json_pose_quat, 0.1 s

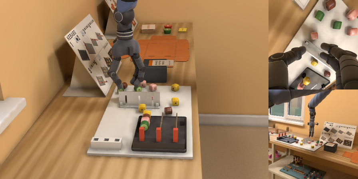R 758 9 102, 0 1 -100, -60 -80 -1, 40, tips 0 -32 177, 15 31 178, -15 31 178. Base. Camera 147 1182 651, 41 -82 -40, -90 -43 -4
{"arm": {"position": [0.758, 0.009, 0.102], "rotation": [0.003, -0.948, 0.318, 0.002], "gripper": 0.040, "thumb": [0.000, -0.032, 0.177], "index": [0.015, 0.031, 0.178], "middle": [-0.015, 0.031, 0.178]}, "base": [0.000, 0.000, 0.000]}

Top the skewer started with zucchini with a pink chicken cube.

{"arm": {"position": [0.780, -0.011, 0.085], "rotation": [0.005, -0.965, 0.264, -0.002], "middle": [-0.015, 0.030, 0.178]}}
